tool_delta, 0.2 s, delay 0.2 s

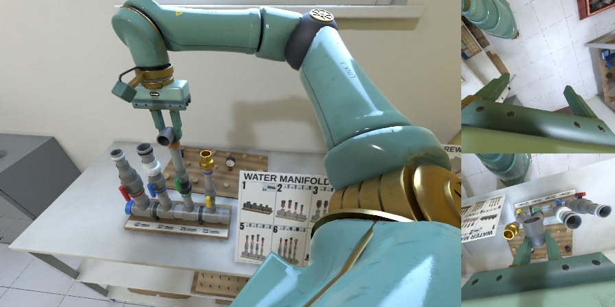R -144 244 366, 0 100 0, -100 0 10, 27. L -522 110 -387, 0 100 0, -70 0 -72, 110. Base. Head -46 40. Camera 640, 0 64 77, 100 0 0

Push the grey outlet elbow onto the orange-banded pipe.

R501499507500500500473 L500500500 B500500500
